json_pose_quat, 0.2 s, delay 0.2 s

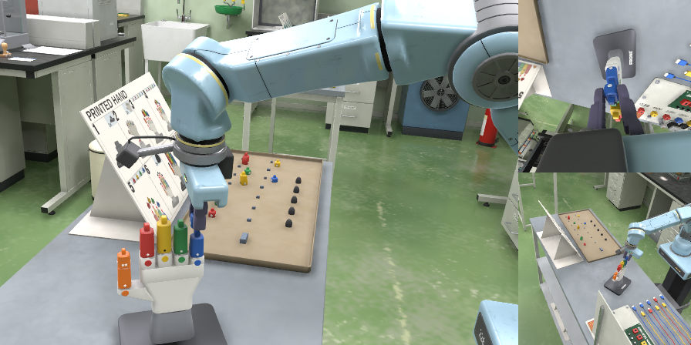R 647 90 1111, 6 -11 -99, -46 88 -13, 17. Base. Camera 468 714 1430, 14 -92 -37, -98 -17 7
{"arm": {"position": [0.647, 0.090, 1.111], "rotation": [0.017, -0.241, 0.968, -0.062], "gripper": 0.017}, "base": [0.000, 0.000, 0.000]}

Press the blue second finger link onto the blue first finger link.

{"arm": {"position": [0.647, 0.090, 1.100], "gripper": 0.000}}
